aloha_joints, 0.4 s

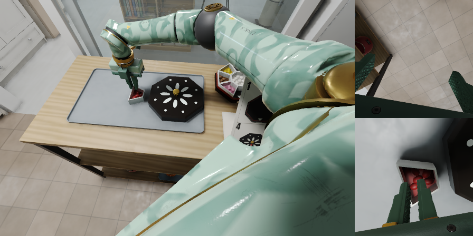R joints 89 26 -95 64 -121 92 60, 602 -201 72, -1 0 -100, -75 -66 0, 12. L joints 15 85 -20 130 108 -99 72, 342 384 120, 0 0 -100, 0 100 0, 110. Torso joints 287. Base. Camera 139 -44 548, 40 -34 -85, -65 -76 0
[0.270, 1.482, -0.349, 2.263, 1.879, -1.736, 1.260, 1.00, 1.548, 0.456, -1.664, 1.111, -2.116, 1.603, 1.048, 0.11, 0.287, 0.000, 0.000, 0.000]

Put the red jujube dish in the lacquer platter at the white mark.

[0.270, 1.483, -0.348, 2.263, 1.879, -1.734, 1.259, 1.00, 1.541, 0.385, -1.669, 1.036, -2.109, 1.594, 0.990, 0.11, 0.287, 0.000, 0.000, 0.000]
